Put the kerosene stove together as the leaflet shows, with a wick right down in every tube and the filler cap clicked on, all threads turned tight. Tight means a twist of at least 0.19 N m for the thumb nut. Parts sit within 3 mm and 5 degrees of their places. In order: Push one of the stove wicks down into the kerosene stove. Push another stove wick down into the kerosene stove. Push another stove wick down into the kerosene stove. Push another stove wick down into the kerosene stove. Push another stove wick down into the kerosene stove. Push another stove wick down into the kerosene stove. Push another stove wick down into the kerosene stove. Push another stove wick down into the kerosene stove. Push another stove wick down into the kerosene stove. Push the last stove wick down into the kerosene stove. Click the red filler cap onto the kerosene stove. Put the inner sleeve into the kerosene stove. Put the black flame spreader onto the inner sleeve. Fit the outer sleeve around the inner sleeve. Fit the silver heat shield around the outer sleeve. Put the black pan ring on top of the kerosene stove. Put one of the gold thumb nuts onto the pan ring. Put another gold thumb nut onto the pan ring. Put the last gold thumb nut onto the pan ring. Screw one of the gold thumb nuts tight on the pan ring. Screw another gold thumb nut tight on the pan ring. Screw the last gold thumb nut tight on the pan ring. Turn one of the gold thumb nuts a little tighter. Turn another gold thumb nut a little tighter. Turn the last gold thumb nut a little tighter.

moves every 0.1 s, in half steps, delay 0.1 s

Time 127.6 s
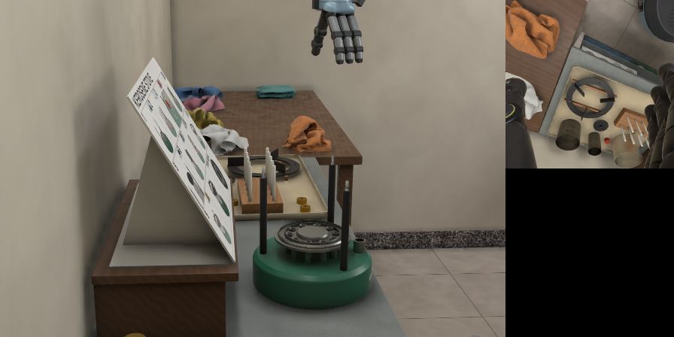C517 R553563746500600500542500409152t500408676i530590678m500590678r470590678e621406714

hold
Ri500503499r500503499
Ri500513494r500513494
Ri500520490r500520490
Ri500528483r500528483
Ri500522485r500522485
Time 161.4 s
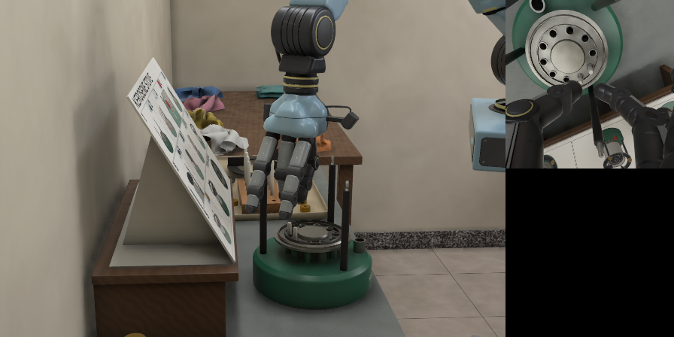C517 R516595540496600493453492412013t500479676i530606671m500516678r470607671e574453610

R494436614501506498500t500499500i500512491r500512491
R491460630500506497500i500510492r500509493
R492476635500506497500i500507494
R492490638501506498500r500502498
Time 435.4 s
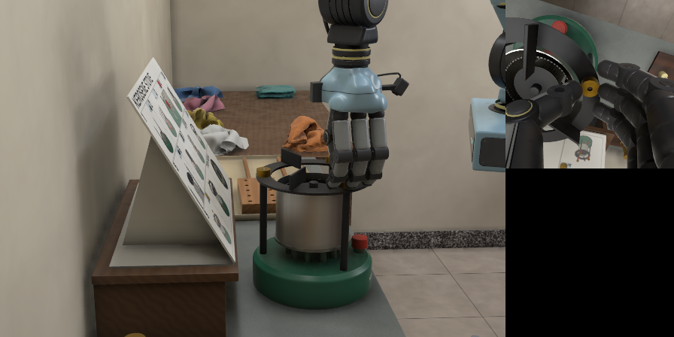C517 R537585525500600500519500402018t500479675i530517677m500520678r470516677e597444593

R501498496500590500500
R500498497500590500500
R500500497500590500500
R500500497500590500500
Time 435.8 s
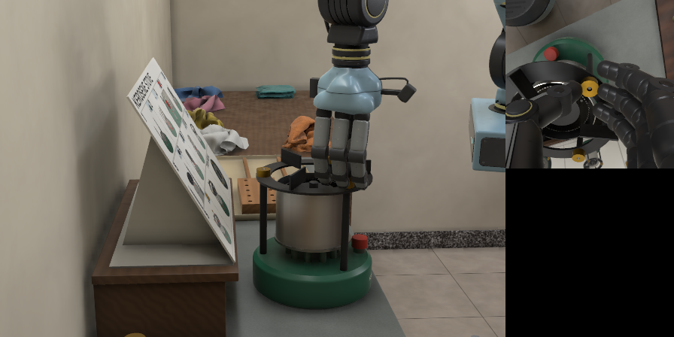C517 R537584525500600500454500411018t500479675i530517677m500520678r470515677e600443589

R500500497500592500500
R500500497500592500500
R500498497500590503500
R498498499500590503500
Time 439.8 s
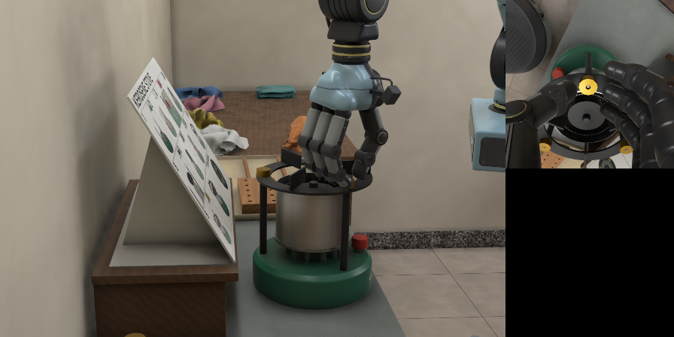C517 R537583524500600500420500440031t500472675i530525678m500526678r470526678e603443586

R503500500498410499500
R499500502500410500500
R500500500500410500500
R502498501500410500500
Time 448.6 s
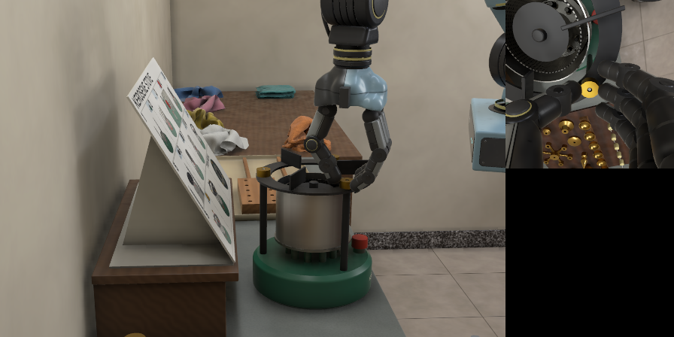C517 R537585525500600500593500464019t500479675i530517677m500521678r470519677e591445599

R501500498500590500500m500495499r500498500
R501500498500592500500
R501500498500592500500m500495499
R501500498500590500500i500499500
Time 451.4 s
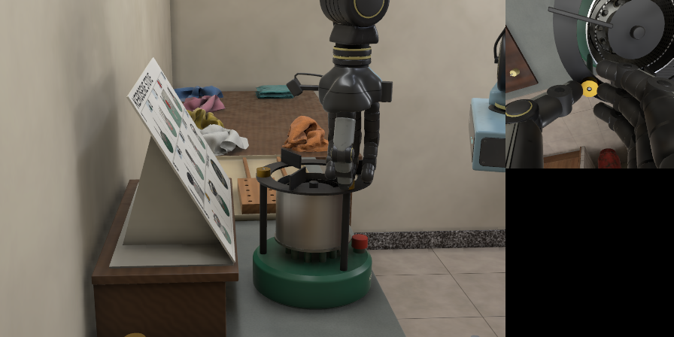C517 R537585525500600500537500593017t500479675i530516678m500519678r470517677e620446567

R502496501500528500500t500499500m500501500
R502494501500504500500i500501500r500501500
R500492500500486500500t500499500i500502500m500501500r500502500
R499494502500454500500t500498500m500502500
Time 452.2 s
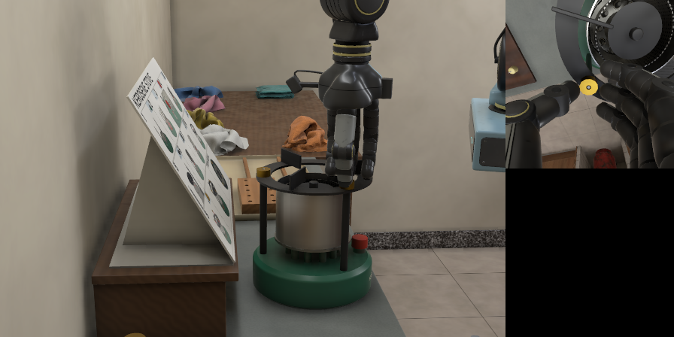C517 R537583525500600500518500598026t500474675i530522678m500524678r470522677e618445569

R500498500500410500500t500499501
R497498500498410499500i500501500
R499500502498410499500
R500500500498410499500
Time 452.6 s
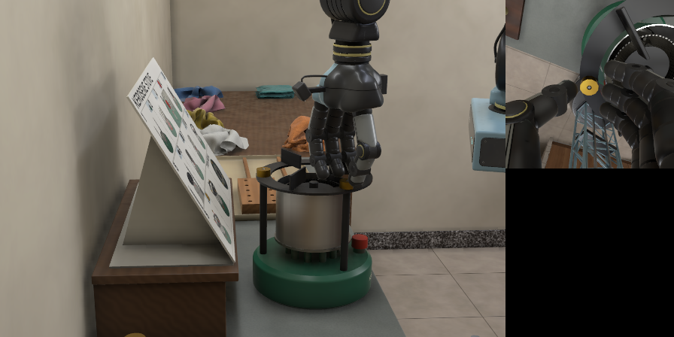C517 R537583525500600500452500588030t500472676i530525678m500526678r470525678e614444574

R500500500500410500500
R500500500500410500500
R500500500500410500500
R500500500498410499500
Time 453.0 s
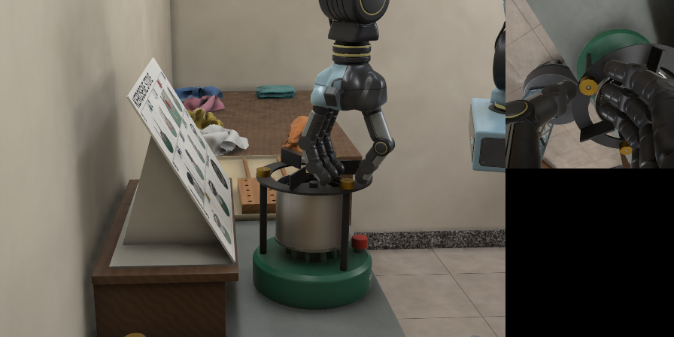C517 R537583525500600500408500539030t500472676i530526678m500526678r470526678e610443579

R500498500498410499500e486498515
R500498500500410500500
R501500498500410500500
R500500500501412498500
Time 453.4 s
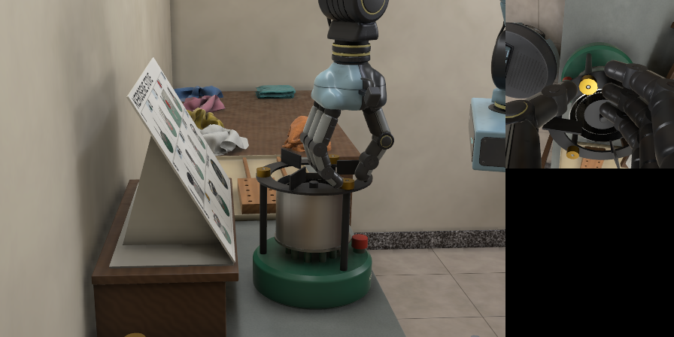C517 R537583525500600500404500472030t500472676i530526678m500526678r470526678e607443583

R500500503501412498500
R503500500500410500500
R503500500498410499500
R500500500498410499500
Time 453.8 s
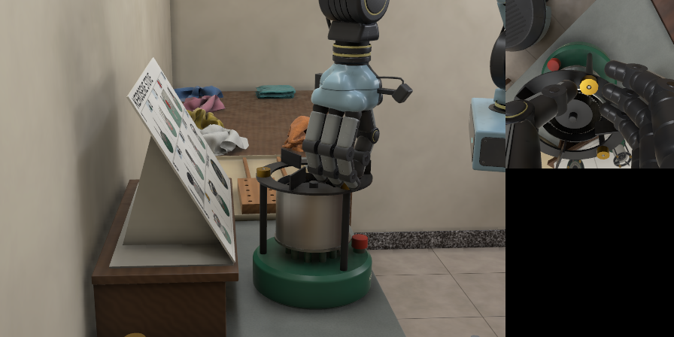C517 R537583525500600500442500419030t500472676i530526678m500526678r470526678e603443587

R499500502500410500500
R500500500500410500500
R502498501500410500500
R502500501500410500500e488502516
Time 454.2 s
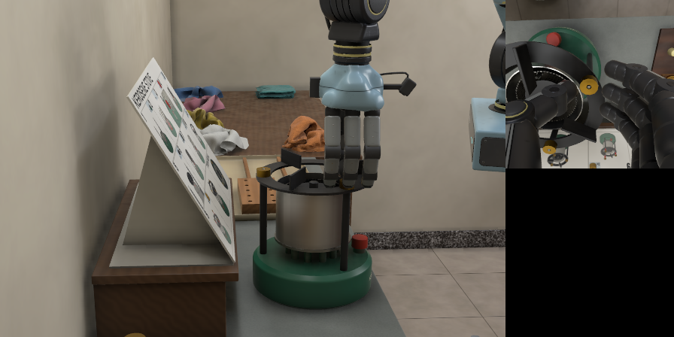C517 R537583524500600500506500400030t500472676i530526678m500526678r470526678e599443591

R502500501500410500500
R500502500500410500500
R499506502501412498500t500502500i500499501m500498500r500498500
R502508501501412498500t500506500i500496501m500495500r500494500
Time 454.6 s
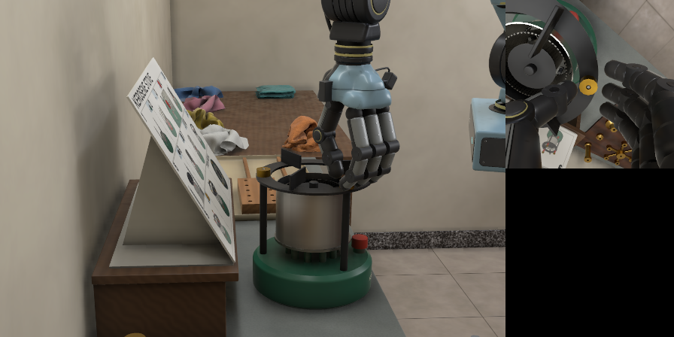C517 R537583525499600500567500426030t500472676i530526678m500526678r470526678e596444595

R500506500498416499500m500495500
R500502500498448499500t500506500i500494500m500495500r500494500
R500500500500482500500t500501500i500497500m500498500r500499500
Rt500503499i500498499m500499499r500499499
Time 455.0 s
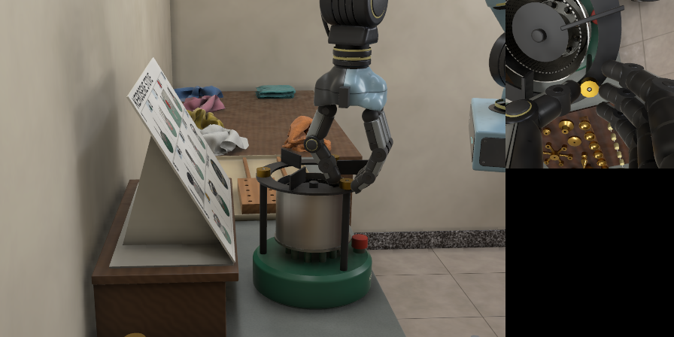C517 R537585525500600500596500472021t500477676i530522679m500521678r470520678e591445599

Rt500506497i500498498m500497498r500498498
R502500501500506500500t500509496i500497498m500496498r500496498
R500500500500538500500
R501500498500572500500i500498500m500495499
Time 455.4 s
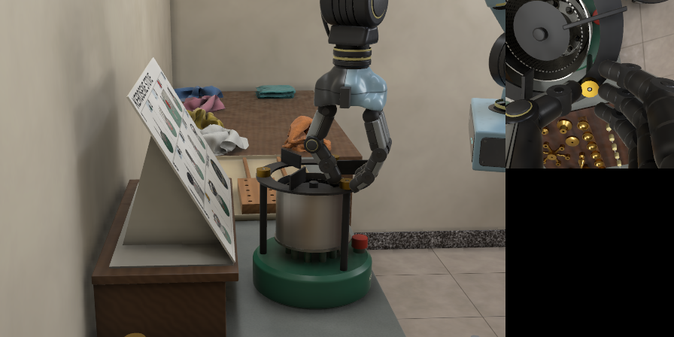C517 R537585525500600500596500472019t500478675i530518677m500521677r470517677e591445598

R501500498500588500500t500506498r500499500e524494475
R503500500500590500500t500501500i500501501m500498500r500501501
R503502500500592500500
R501502498500592500500t500502500
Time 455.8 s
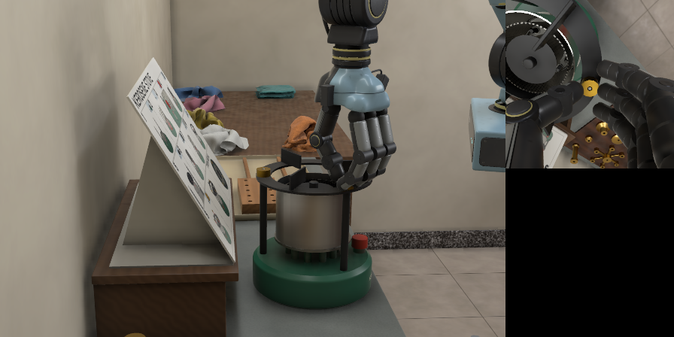C517 R537584525500600500565500424017t500480675i530517677m500520678r470516677e595444594

R501502498500592500500
R501502498500592500500
R502502501500592500500
R500502500500590500500
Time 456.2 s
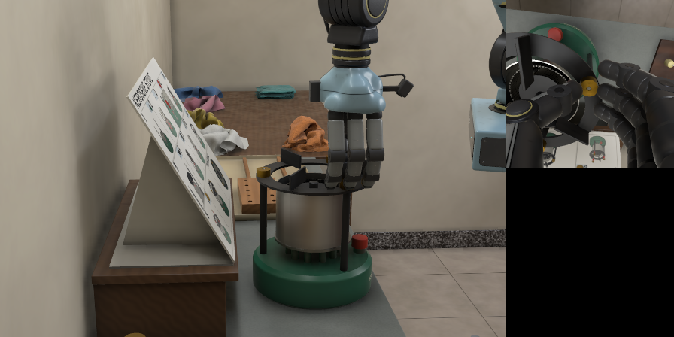C517 R537584525500600500502500400017t500479675i530518677m500519678r470517677e599444590

R501502498500590500500
R501502498500592500500
R500502500500592500500e522500474
R500502500500592500500
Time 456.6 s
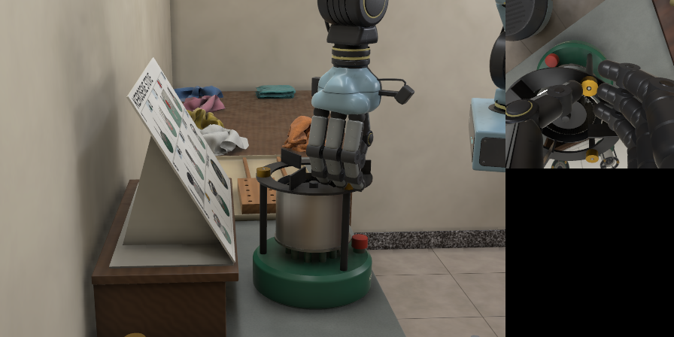C517 R537585525500600500433500426017t500479675i530518678m500519678r470517677e604443585

R501502498502592501500
R500502500502592501500
R500502500499592502500
R500502500499592502500
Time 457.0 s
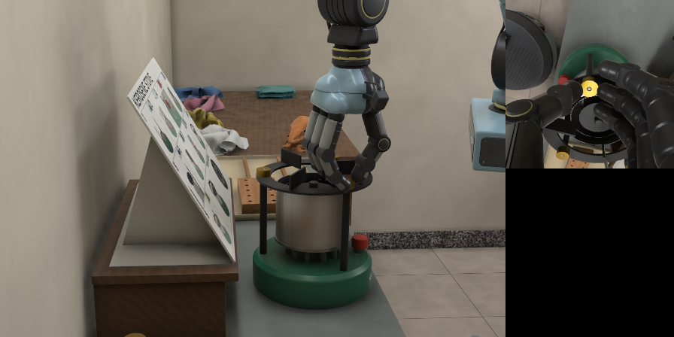C517 R537585525500600500403501476017t500479675i530518678m500519678r470517677e607444581

R500502500500590500500
R498502499502590501500t500503499m500497499
R499502502502592501500
R499502502500592500500
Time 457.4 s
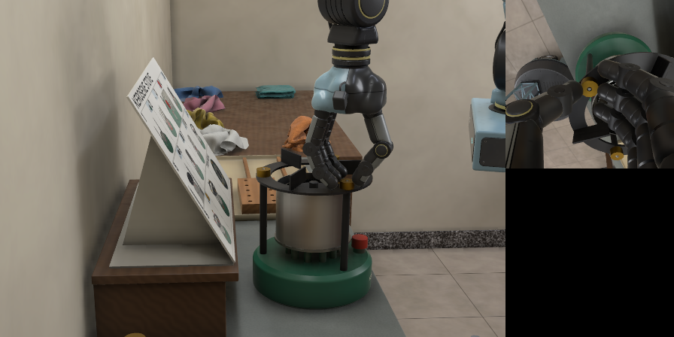C517 R537585525500600500409500542017t500479675i530518678m500520678r470517677e610444578

R499502502500592500500
R499502502502592501500e525506471
R500502500502590501500
R500500500500590503500
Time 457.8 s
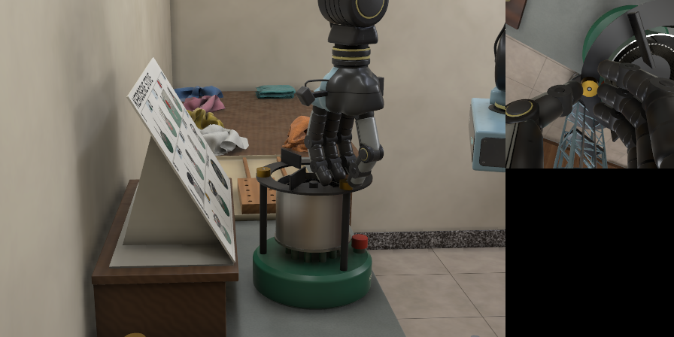C517 R537585525501600500456500590017t500479675i530518678m500520678r470517677e614445573

R500500503500592503500
R502502501500592500500
R500502500500590500500
R499500502500584500500t500502500
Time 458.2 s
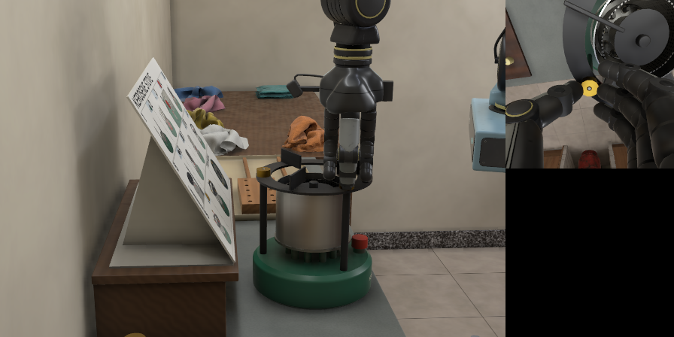C517 R537585525500600500522500598016t500480675i530518678m500519678r470517677e619446568

R502500501500558500500t500501500m500499500
R502498501500528500500t500499500m500501500
R499494502502504501500i500501500r500501500
R499492502502486501500t500499500i500502500m500501500r500502500
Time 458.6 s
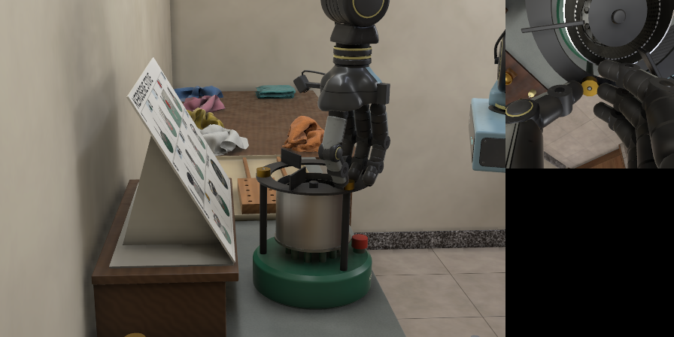C517 R537584525500600499562501579017t500479675i530518678m500520678r470517677e622447565

R500494500501456498500t500498500i500503500m500502500r500503500
R500498500501426498500t500494500i500506500m500506500r500507500e484494518
R499500502500412500500i500506500m500505500r500507500
R500500500498410499500t500495500
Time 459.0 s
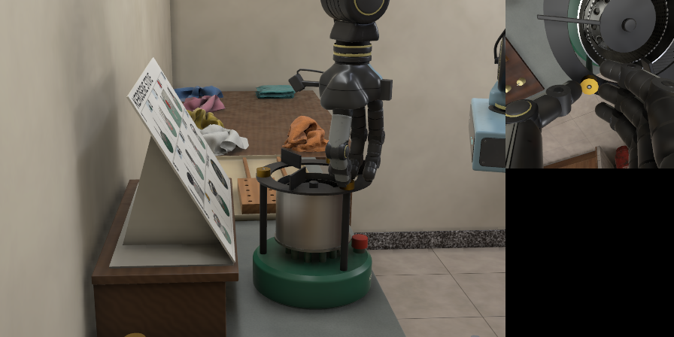C517 R537583525500600500535500594022t500477675i530521678m500522678r470520677e620446567

R499498502498410499500r500503501
R499500502500410500500
R500500500500410500500
R500500500498410499500
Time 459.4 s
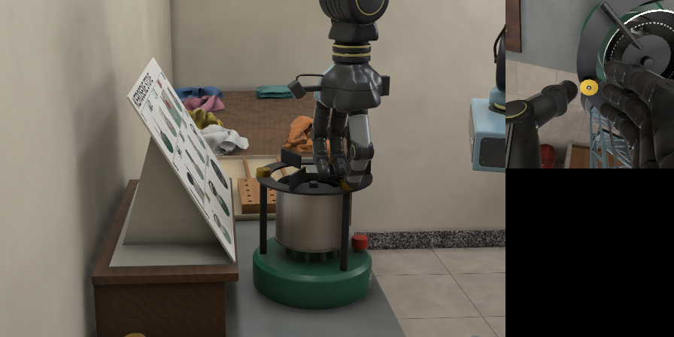C517 R537583525500600500469500595030t500472675i530526678m500526678r470526678e616444573

R499500502498410499500e484496518
R500500500500410500500
R501498498500410500500
R500498500500410500500
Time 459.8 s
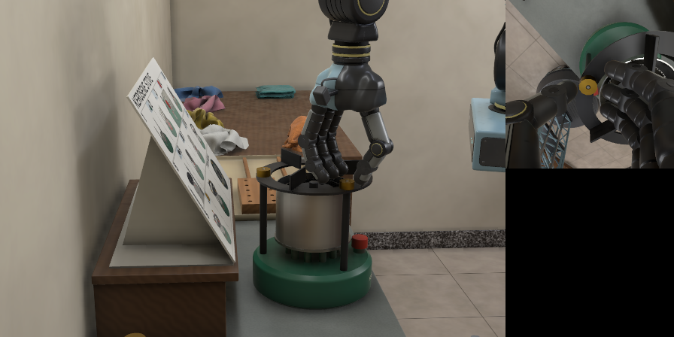C517 R537583525500600500412500547030t500472675i530526678m500526678r470526678e611443578

R499500502498412499500
R500500500498412499500
R500500500500410500500
R500498500500410500500
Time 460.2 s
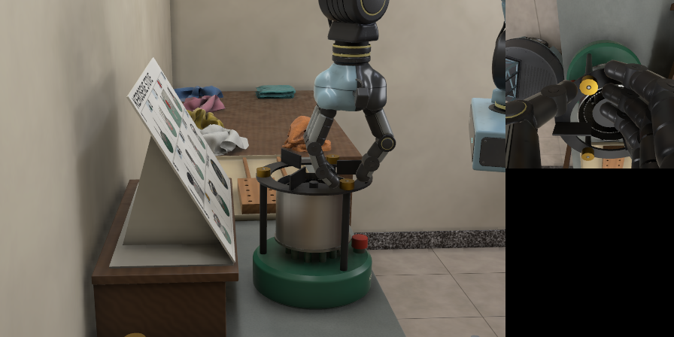C517 R536583525500600500402500482030t500472675i530526678m500526678r470526678e607443582

R501500498501410498500
R500500500501410498500
R500500500500410500500e488500516
R502498501498412499500
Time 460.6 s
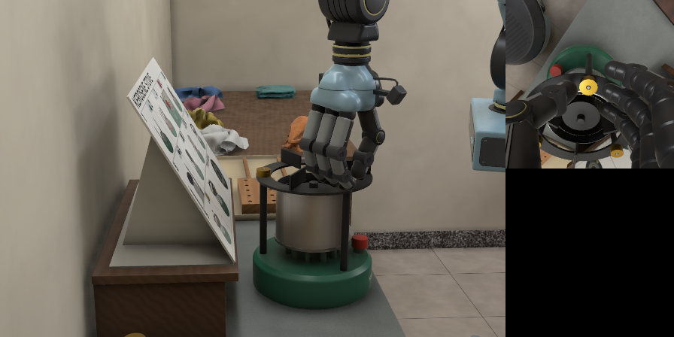C517 R537583524500600500428500430030t500472675i530526678m500526678r470526678e604443585

R503500500498412499500
R500500500500410500500
R502500501500410500500
R502500501500410500500
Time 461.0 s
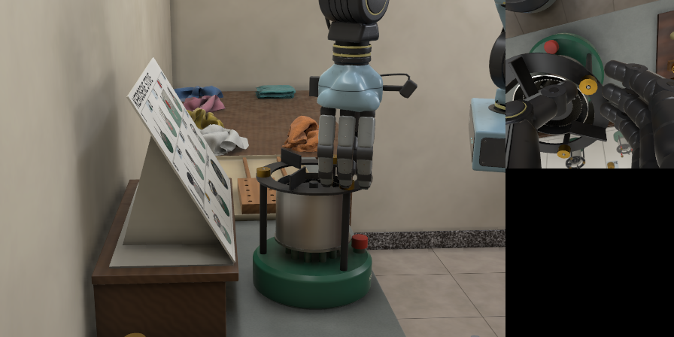C517 R537583524500600500487500401030t500472675i530526678m500526678r470526678e601443589

R500500500500410500500
R500500500500410500500e485502513
R502502501500410500500
R502506501500412500500t500501501i500499501m500499501r500498500
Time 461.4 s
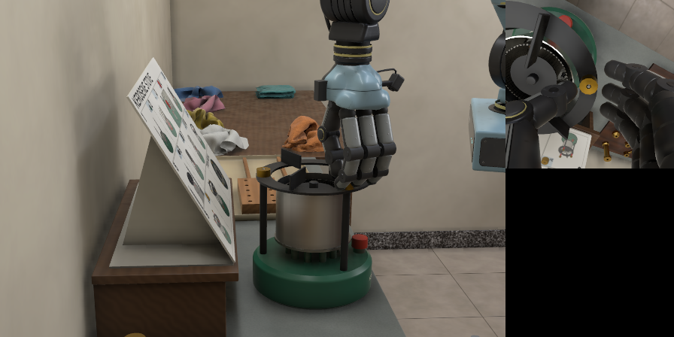C517 R537583525500600500552500415030t500472675i530526678m500526678r470526678e597443593

R499508502501412498500t500504501i500496501m500496501r500495500
R500506500500416497500i500496500m500495500r500495500
R500504500498448499500t500505500i500494500m500494500r500494500
R500500503499482502500t500506500i500494500m500494500r500495500
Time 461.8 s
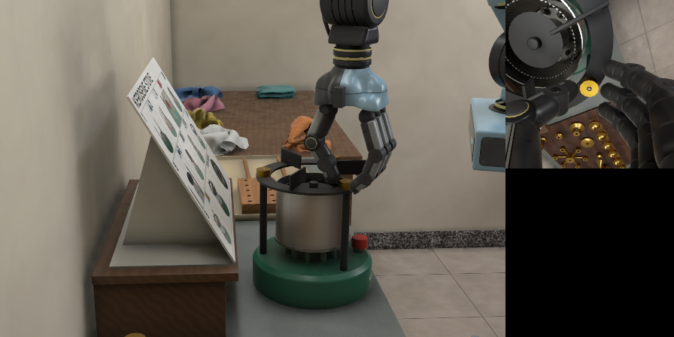C517 R537585525500600500593500464025t500475676i530523678m500523679r470522678e592445597

Rt500503499i500498500m500498500r500499500
R500500500500500500500t500505498i500499499m500497499r500499499
R500500500t500508496i500498498m500496497r500498498
R500500500500506500500t500508497
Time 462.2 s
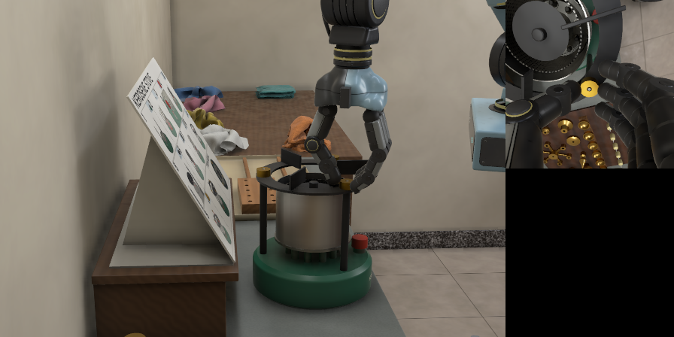C517 R537585525500600500596500472020t500477676i530519678m500520679r470519678e592445598

R502500501500538500500t500508497i500497499m500494498r500497499
R502500501500572500500
R501498498500588500500
R501500498500590500500t500506498m500493498
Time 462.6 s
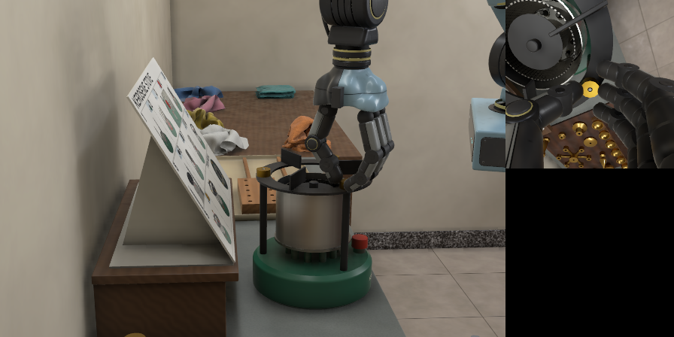C517 R537585525500600500585500447017t500480675i530516676m500520678r470516676e593444596

R500500500500590500500t500504500i500501501m500495499r500501501e522498474
R500502500500590500500t500502500i500502501m500496499r500502501
R501502498500590500500
R500502500500590500500
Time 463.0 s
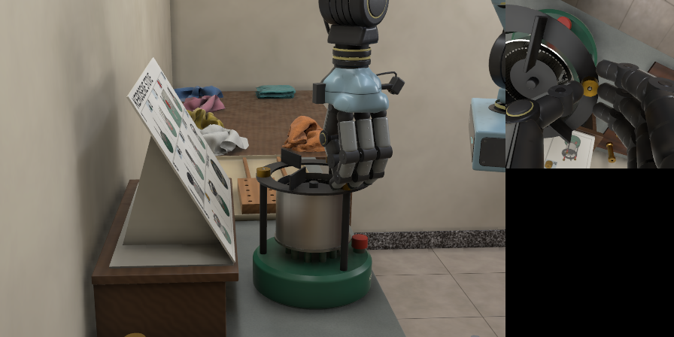C517 R537585525500600500533500406016t500480675i530516677m500520678r470516677e598444592

R500502500500590500500
R498502499500590500500
R498502499500590500500
R500502500500590500500m500497499
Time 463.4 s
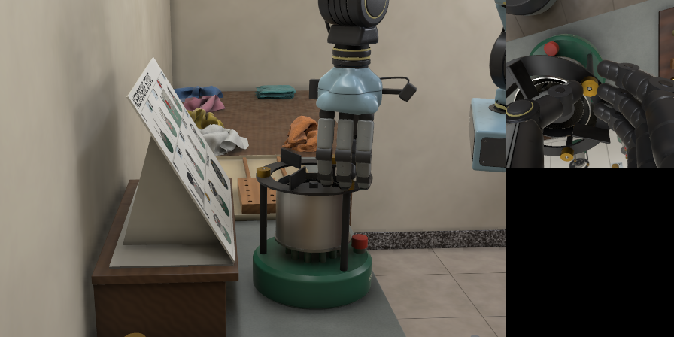C517 R537585525500600500467500406017t500480675i530517677m500519678r470517677e601443588

R500502500500590500500
R500502500502590501500e521500476
R500502500502590501500
R500502500499590502500
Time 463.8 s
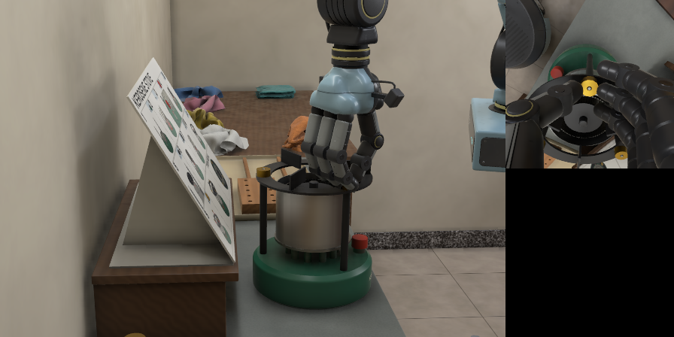C517 R537585525500600500411500454017t500479675i530517677m500519678r470517677e606443582

R499502502499590502500
R499502502500590500500
R497502500500590500500
R497502500502590501500
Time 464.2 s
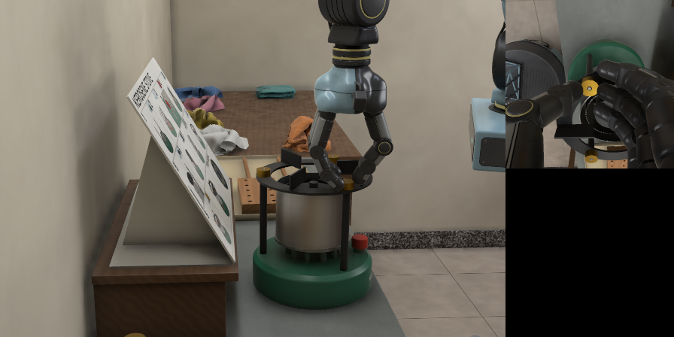C517 R537585525500600500401500511017t500479675i530517677m500519678r470517677e609444579

R499502502502588501500e522504471
R500502500502588501500
R499502502502590501500
R499502502500590500500t500504499m500497499r500499500
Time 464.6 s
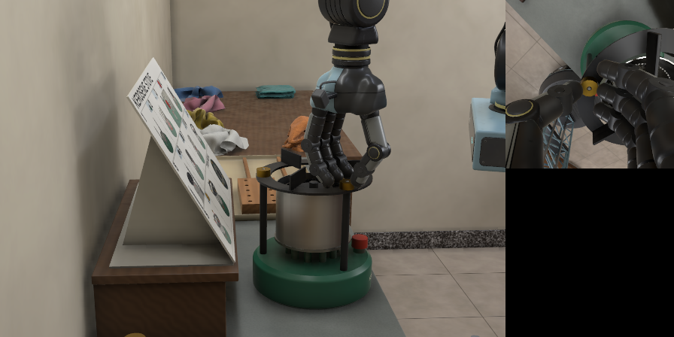C517 R537585525500600500429500570017t500479676i530517677m500519678r470517677e613444574

R499502502499590502500
R499502502500590503500
R499502502502590501500
R499502502502590501500
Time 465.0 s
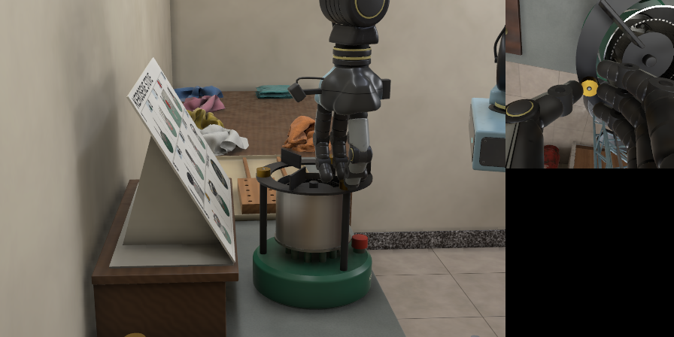C517 R537585525500600499488501599016t500480676i530517677m500519678r470516677e617445570

R499502502500590500500m500496499e526512467
R500500503500584500500t500502499m500497499
R499500502500558500500t500501500m500499500
R499498502502528501500t500499500m500501500
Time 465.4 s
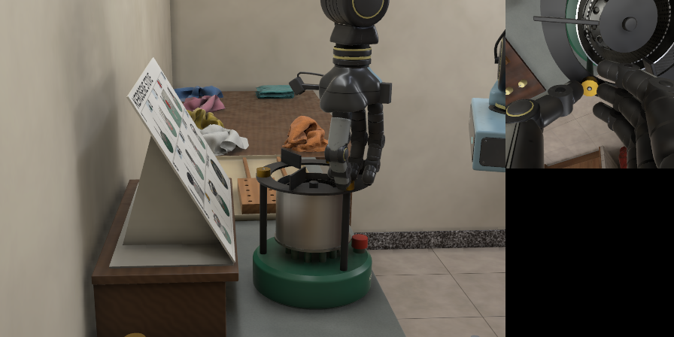C517 R537585525500600499552501586016t500480675i530517677m500519678r470516677e622447564

R500494503502504501500i500501500r500501500
R502494501501492498500t500498500i500502500m500502500r500502500
Rm500502500
R500498500t500495500i500506500m500505500r500507500
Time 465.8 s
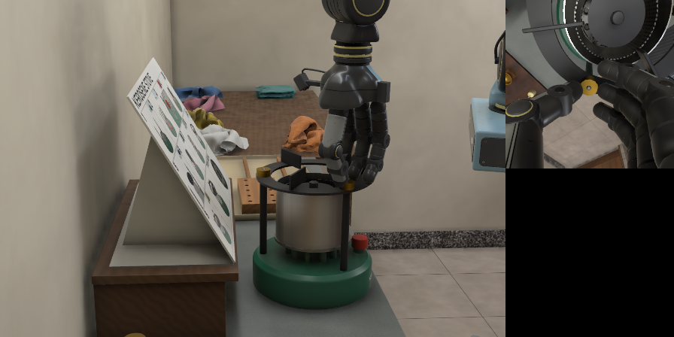C517 R537584525500600500560500580018t500479676i530518677m500520678r470517677e623447563

Rt500494500i500507501m500505500r500508501
Rr500507501
hold
Rt500498500i500502500r500502500
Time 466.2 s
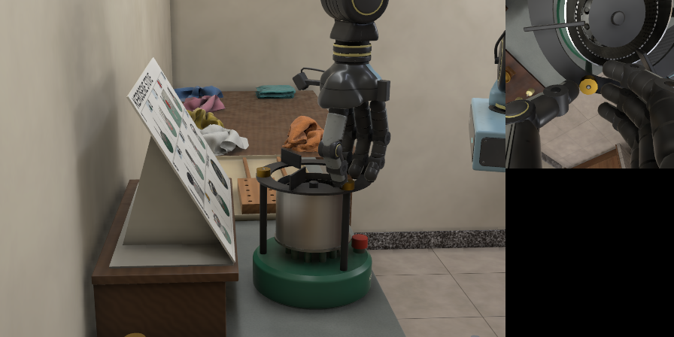C517 R537583525500600500559500581028t500474676i530524678m500525678r470524678e623447563

R500500500e494496508
Re489494514
Re488494519
Re488494519
